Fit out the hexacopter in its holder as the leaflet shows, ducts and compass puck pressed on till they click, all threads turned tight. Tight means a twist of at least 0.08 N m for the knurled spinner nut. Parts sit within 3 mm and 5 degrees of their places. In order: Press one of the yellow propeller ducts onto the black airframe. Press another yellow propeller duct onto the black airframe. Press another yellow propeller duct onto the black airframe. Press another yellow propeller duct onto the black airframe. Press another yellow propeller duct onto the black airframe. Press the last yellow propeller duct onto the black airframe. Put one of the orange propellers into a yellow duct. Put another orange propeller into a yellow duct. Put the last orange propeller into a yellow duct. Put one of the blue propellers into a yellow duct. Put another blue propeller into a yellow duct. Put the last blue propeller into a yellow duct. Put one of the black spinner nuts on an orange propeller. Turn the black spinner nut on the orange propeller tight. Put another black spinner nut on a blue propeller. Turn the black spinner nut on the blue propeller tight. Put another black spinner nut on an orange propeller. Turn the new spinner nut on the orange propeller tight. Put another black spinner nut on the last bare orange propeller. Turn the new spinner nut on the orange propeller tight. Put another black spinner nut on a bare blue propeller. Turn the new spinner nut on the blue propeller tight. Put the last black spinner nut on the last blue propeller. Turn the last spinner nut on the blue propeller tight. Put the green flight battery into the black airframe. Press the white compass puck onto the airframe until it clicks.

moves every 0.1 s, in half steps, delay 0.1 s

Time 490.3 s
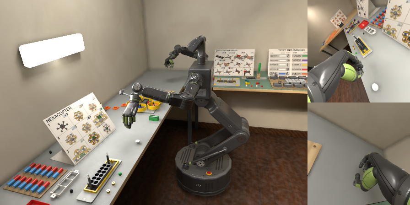C523 R529641805500600500423500563011t517529606i518565608m506544574r490540566l479539559e616622812 L452651539496600493541508591005t515464624i523445625m506443625r490458557l478458551e538627555

L492500608500506498500
L494500607
L494498607502504500500
L492498606502504500500e459470523
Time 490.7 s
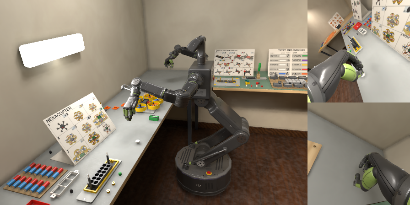C523 R529641805500600500423500563011t517529606i518565608m506544574r490540566l479539559e616622812 L451651563497600493544507590005t515463624i523445625m506443625r490458556l478458551e532623558

L492500606500504498500e456462526
L492498606500504500500
L494498607500504500500
L494498609502506498500
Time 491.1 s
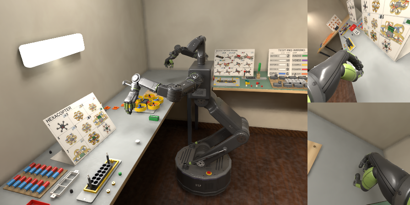C523 R529641805500600500423500563011t517529606i518565608m506544574r490540566l479539559e616622812 L449651589496600493547508588005t515464624i523445625m506443625r490458556l478458551e518614566

L495498605
L493498604500504500500
L493498604500506500500e447464563
L495500605e455454567
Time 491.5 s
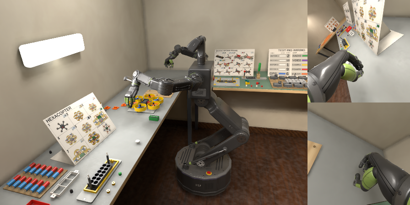C523 R529641805500600500423500563011t517529606i518565608m506544574r490540566l479539559e616622812 L447651610496600493549507587005t515464624i523445625m506443625r490458556l478458551e509609575

L495498603502504500500e457456575
L495498605502506500500e460456584
L493496604e463464587
L493496604500504500500t500492498r500499499e468466594
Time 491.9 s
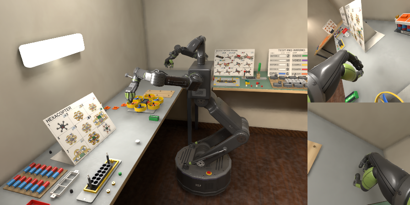C523 R529641806500600500423500563011t517529606i518565608m506544574r490540566l479539559e616622812 L446651634496600494553507585005t515464624i523445625m506443625r490458556l478458551e499599592

L495500603500504500500e476468595
L495498603500504500500
L493506600502506500500
L494520599502506500500
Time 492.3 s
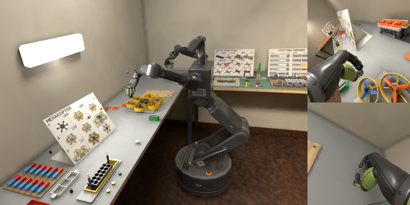C523 R529641806500600500423500563011t517529606i518565608m506544574r490540566l479539559e616622812 L444651661497600494556507583005t515464624i523445625m506442625r490457556l478458551e491593618

L496538587
L498558565500504502500
L499564540
L499554516502502500500
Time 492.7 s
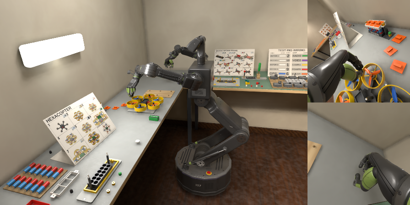C523 R529641806500600500423500563011t517529606i518565608m506544574r490540566l479539559e616622812 L443660677496600494558507581005t515464624i523445625m506442625r490457556l478458551e488598631

L500536502
L501514496
hold
hold
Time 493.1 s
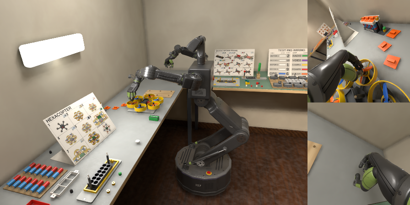C523 R529641806500600500423500563011t517529606i518565608m506544574r490540566l479539559e616622812 L442668680496600494558507581005t515464624i523445625m506442625r490457556l478458551e487602634

hold
L501500494
L499504494502500500500
hold
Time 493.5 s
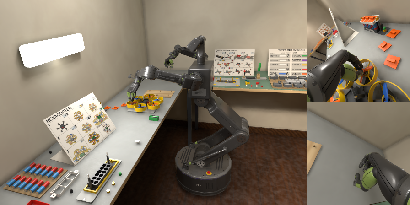C523 R529641806500600500423500563011t517529606i518565608m506544574r490540566l479539559e616622812 L442669679496600495558507581005t515464624i523445625m506442625r490457556l478458551e487603633

L501502496
L502504498
L502506498
L502506498
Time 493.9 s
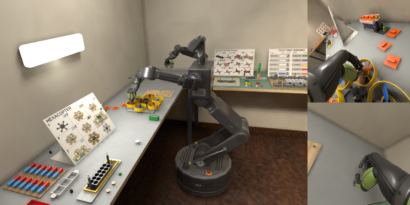C523 R529641806500600500423500563011t517529606i518565608m506544574r490540566l479539559e616622812 L442670679496600495559506581005t515464624i523445625m506442625r490457556l478458551e487603633

L500504498
L500502498
hold
hold
L501498496500550500500
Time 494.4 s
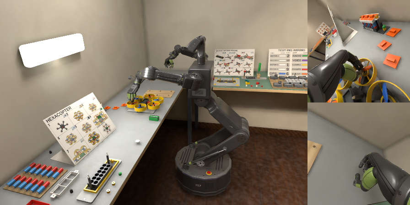C523 R529641806500600500423500563011t517529606i518565608m506544574r490540566l479539559e616622812 L442671679496600495559506581005t515464624i523446625m506442625r490457556l478458551e487604634

L501500494500598498500
L503500493502614498500
L503500493502616500500e524494384
L501500492500612500500t499492497i500503499m501504498
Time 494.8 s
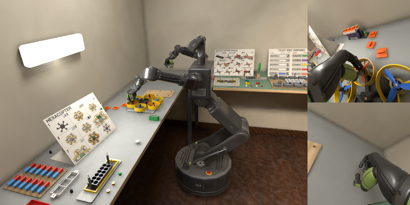C523 R529641806500600500423500563011t517529606i518565608m506544574r490540566l479539559e616622812 L443671679495600498594506535005t515464624i523446625m505443625r490457556l478458551e488601617

L501500492500610500500
L501500494502592500500e526512428
L501498494502574500500
L499498494500564500500
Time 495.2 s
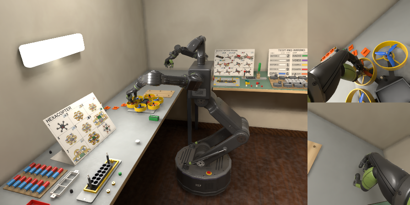C523 R529641806500600500423500563011t517529606i518565608m506544574r490540566l479539559e616622812 L443671679495600502591506459005t516464624i524445625m507443625r490457556l478458551e494603598

L499498494502554500500
L499498496502532500500e504504489
L499498496502512500500
hold
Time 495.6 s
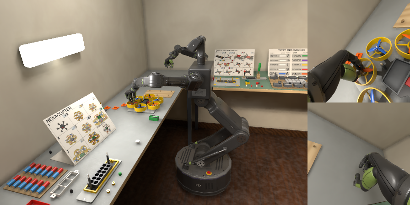C523 R529641806500600500423500563011t517529606i518565608m506544574r490540566l479539559e616622812 L443671678496600505569506428005t515463624i524445625m507442625r490457556l478458551e496604593

hold
Lt499495498i499503499m499504498
Lt500499500i500501500m500501500
Lt500501500i500499500m500499500
Lt500503500i500496500m501496500
Lt500503500
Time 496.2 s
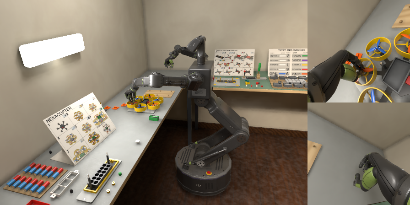C523 R529641806500600500423500563011t517529606i518565608m506544574r490540566l479539559e616622812 L443671678496600505568507427007t516465624i525444625m506442625r490457556l478458551e496605593

hold
L502498500t500500499
L506498511500500502500t500499500
L508498520t499500500i500498500r500501502l500501501
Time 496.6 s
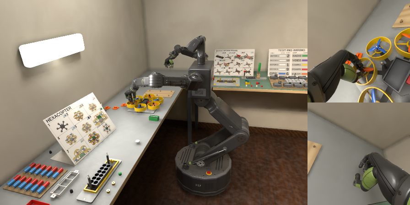C523 R529641806500600500423500563011t517529606i518565608m506544574r490540566l479539559e616622812 L443671678496600505568507427013t516467624i524441625m507438625r490457556l478458551e496605593

L499496516t500501501m499500500r500502504l501501504
L486496508i500498500
L485498495l500500502
L486498487t498496499r500500501l500500501
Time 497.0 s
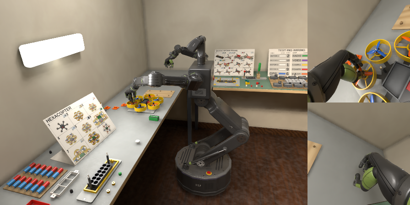C523 R529641806500600500423500563011t517529606i518565608m506544574r490540566l479539559e616622812 L442671682495600505568507427017t517471625i524439625m506438625r490459559l478460554e495604596

L483498485t496494498
L481500482t494493498
L484500475t492491498
L495500471t494489497
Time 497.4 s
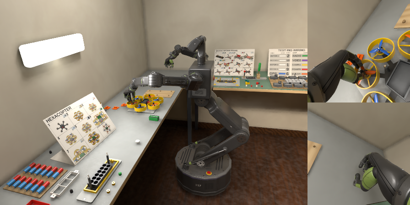C523 R529641806500600500423500563011t517529606i518565608m506544574r490540566l479539559e616622812 L440671679495600505568507427021t518474625i524439625m506438625r490459560l478460555e495605595

L510502469t499496499r500500501l500501501
L517500475t502502500r500501503l500500502
L518498493t502504501r500502503l500500502
L517498509i499500500r500501503
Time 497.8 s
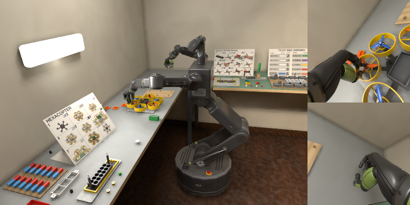C523 R529641806500600500423500563011t517529606i518565608m506544574r490540566l479539559e616622812 L440671673495600505568507427012t513465623i524438625m506438625r490459561l478460556e498606590

L520498514l501500501
L524498515e499490508
L525498517i500504499e498488510
L523498517i500507498l500501501
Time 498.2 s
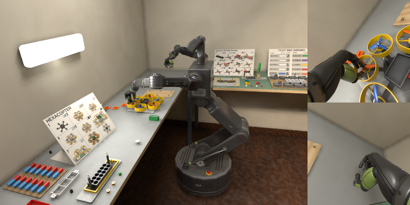C523 R529641806500600500423500563011t517529606i518565608m506544574r490540566l479539559e616622812 L444671676495600505568507427018t514468624i524432626m506438625r490460564l479460557e497604591

L520500514i500507498
L520500514i500505499
L507498518i500501500
L489498516i500498501m500507498
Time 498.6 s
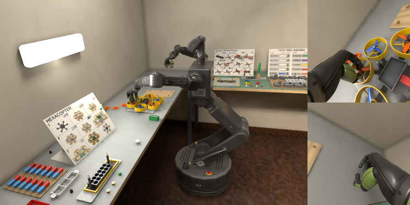C523 R529641806500600500423500563011t517529606i518565608m506544574r490540566l479539559e616622812 L446671679495600505568507427017t514468624i524440625m506433627r490460564l478461558e497604592

L475496512m500506498
L471496505m500501500r500500501
L477498494m500499500l500500501
L485498485m500498501
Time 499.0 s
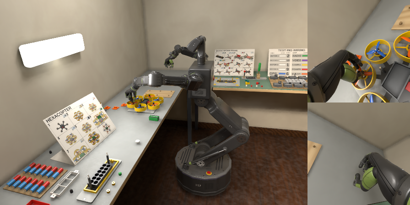C523 R529641806500600500423500563011t517529606i518565608m506544574r490540566l479539559e616622812 L442671682495600505568507427017t516471624i524438625m506440625r490460565l478461558e495604596

L483498483t496495500
L481498482t494494499
L486500475t494491499
L497500471t496491498
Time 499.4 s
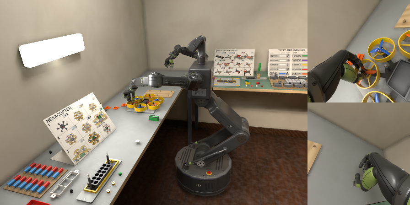C523 R529641806500600500423500563011t517529606i518565608m506544574r490540566l479539559e616622812 L439670679495600505568507427021t516474626i524438625m506438625r490460565l478461559e495605595

L512500470t500498500
L519498475t502502500
L520498493r500500501
L517500509
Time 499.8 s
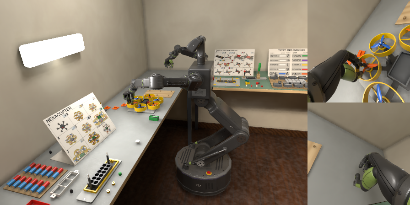C523 R529641806500600500423500563011t517529606i518565608m506544574r490540566l479539559e616622812 L440671673495600505568507427014t514467624i524438626m506438625r490460565l478461559e498606590

L517500515e499488508
L523498517
L527498519
L523498517i500507498
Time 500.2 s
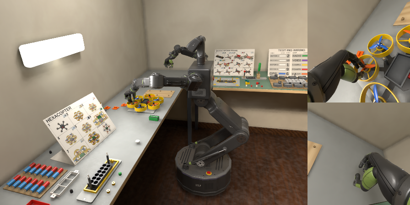C523 R529641805500600500423500563011t517529606i518565608m506544574r490540566l479539559e616622812 L443671675495600505568507427018t515468624i524432627m506438625r490460566l478461559e498605590

L520498512i499507498
L520500514
L507500518i500501500m501506497
L488498518i500498501m500508497
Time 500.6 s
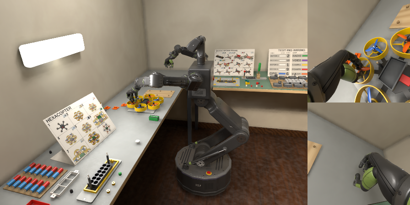C523 R529641806500600500423500563011t517529606i518565608m506544574r490540566l479539559e616622812 L447671679495600505568507427017t515468624i523440625m506433627r490460566l478461559e497604593

L473496511m500506498
L471496503m500501500
L479496494m500499501
L484498487m500498501
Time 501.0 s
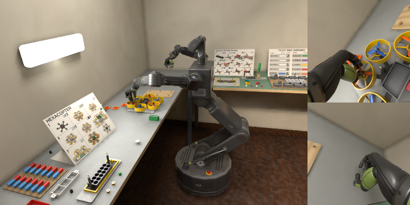C523 R529641806500600500423500563011t517529606i518565608m506544574r490540566l479539559e616622812 L442671682495600505568507427016t517470625i523438626m506440624r490460566l478461559e495604596

L483498483t496496499
L481498480t493495499
L486500475t492493498
L495500471t494491498
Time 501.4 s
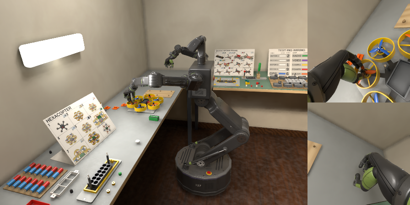C523 R529641806500600500423500563011t517529606i518565608m506544574r490540566l479539559e616622812 L440671679495600505568507427021t517474625i523438626m506438625r490460566l478461559e495605595

L510500469t500498500
L519498475t502501501
L520498493
L517498509e499490506
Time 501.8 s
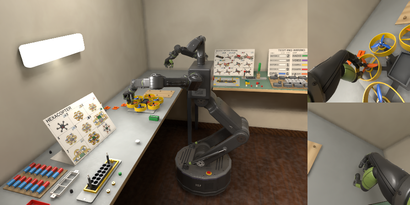C523 R529641806500600500423500563011t517529606i518565608m506544574r490540566l479539559e616622812 L440671673495600505568507427014t514467624i523438626m506438625r490460566l478461559e498606590

L517500515
L523498517
L527498519i501503499
L523498519i501507498
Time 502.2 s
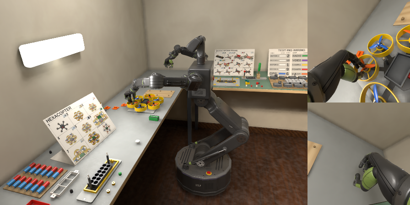C523 R529641806500600500423500563011t517529606i518565608m506544574r490540566l479539559e616622812 L444671676495600505568507427018t514468625i524432627m506438625r490460566l478461559e497605591

L520498514i500507498
L520498512
L504498511i499500500m500506498
L487498506i500499501m500508497
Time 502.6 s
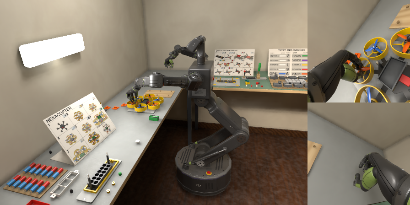C523 R529641806500600500423500563011t517529606i518565608m506544574r490540566l479539559e616622812 L446671679495600505568507427018t515468625i524440625m506432627r490460566l478461559e497604592

L479498494m500507497
L481498484i500499500
L490498488
Lm500499501
